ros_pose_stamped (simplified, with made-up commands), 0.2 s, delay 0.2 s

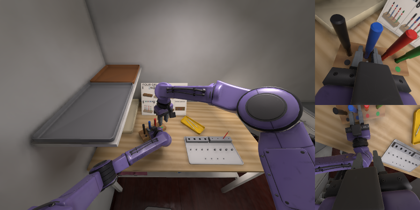R 546 2 1014, 0 0 -100, 63 -78 0, 31. L 621 98 825, 69 52 -50, 60 -80 0, 26. Base. Camera 135 6 1491, 76 5 -65, 7 -100 0
right_pose: {position: {x: 0.5456, y: 0.0020, z: 1.0142}, orientation: {x: 0.943, y: 0.332, z: -0.002, w: 0.001}}
right_gripper: {position: 0.0306}
left_pose: {position: {x: 0.6210, y: 0.0985, z: 0.8254}, orientation: {x: -0.822, y: -0.274, z: -0.473, w: 0.160}}
left_gripper: {position: 0.0261}
base: {forward: 0.0000, left: 0.0000, turn_left: 0.000}

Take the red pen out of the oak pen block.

left_pose: {position: {x: 0.5953, y: 0.0641, z: 0.8324}, orientation: {x: -0.822, y: -0.274, z: -0.473, w: 0.159}}
